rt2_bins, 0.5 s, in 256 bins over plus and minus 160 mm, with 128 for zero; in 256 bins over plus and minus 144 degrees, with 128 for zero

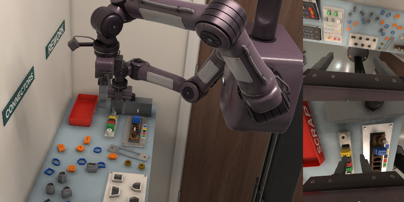R 499 -464 82, 0 0 -100, -100 6 0, 35. L 508 153 522, 0 0 -100, 0 -100 0, 110. Base. Camera 418 1233 1138, -3 -86 -51, -100 0 7

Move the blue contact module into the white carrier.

0 65 129 128 128 128 128 175 128 128 128 128 128 128 0 128 128 128
